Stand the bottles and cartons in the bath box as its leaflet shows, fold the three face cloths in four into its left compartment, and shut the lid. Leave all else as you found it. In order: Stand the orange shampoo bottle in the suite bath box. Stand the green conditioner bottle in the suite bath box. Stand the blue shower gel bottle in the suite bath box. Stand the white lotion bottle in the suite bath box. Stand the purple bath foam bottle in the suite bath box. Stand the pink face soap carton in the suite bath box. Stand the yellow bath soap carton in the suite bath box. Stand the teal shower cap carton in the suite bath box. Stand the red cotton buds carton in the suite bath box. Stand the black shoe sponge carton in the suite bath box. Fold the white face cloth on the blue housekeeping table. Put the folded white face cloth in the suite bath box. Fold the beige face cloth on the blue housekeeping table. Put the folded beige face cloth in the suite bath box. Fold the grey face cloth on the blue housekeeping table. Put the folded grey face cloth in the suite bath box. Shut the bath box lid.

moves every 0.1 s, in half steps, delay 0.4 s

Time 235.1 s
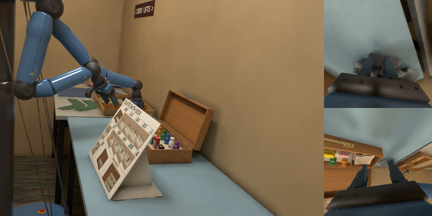C512 R444585653538577552419500559057e360564578 L474629742510599497540499592032e398543716

hold
hold
hold
L497508497499500502494
hold
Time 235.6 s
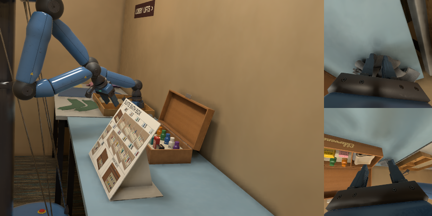C512 R444585653538577552419500559057e360564578 L474629742511599497540499592025e398543716

L495506496
hold
L497508497497500503494
hold
L496506499499500502500
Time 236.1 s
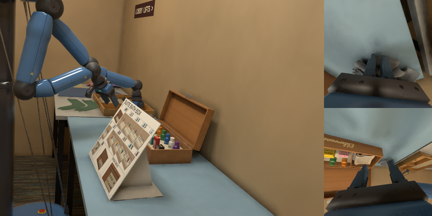C512 R444585653538577552419500559057e360564578 L474629742511599497540499592018e398543716

hold
L497508497499500502496
hold
L496506499499500502497
hold
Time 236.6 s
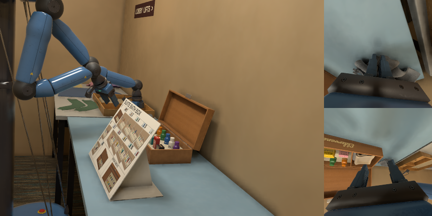C512 R444585653538577552419500559057e360564578 L474629742510599496540499592012e398543716

hold
hold
L497508497499500502497
hold
L496506499499500502504
hold
